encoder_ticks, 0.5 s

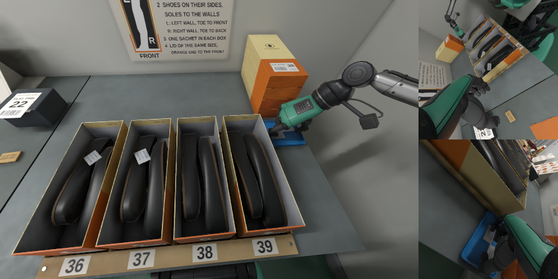R joints 81 76 -76 107 106 -67 -70, 473 -285 14, 14 -15 -98, -2 99 -16, 34, tips 15 13 109, 15 80 110, 6 43 74, -10 40 66, -22 39 59. L joints 103 96 -57 100 117 -110 -74, 364 468 260, 12 28 -95, -8 96 27, 63, tips 15 -7 124, 21 -86 126, 4 -86 125, -13 -86 122, -28 -89 109. Torso joints 172. Base. Head -5 41. Camera 176 -7 406, 60 -6 -80, -8 -100 2
2973,2915,1186,3265,3258,1289,1253,34,15,13,109,15,80,110,6,43,74,-10,40,66,-22,39,59,3216,3136,1395,3183,3383,802,1211,63,15,-7,124,21,-86,126,4,-86,125,-13,-86,122,-28,-89,109,172,0,0,2048,1996,2511

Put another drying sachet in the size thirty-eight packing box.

2956,2871,1196,3197,3350,1264,1219,34,15,13,109,15,81,110,6,43,74,-10,40,65,-21,39,59,3216,3136,1395,3184,3383,802,1211,64,15,-7,124,21,-86,126,4,-86,125,-13,-86,122,-28,-89,109,172,0,0,2048,1996,2511
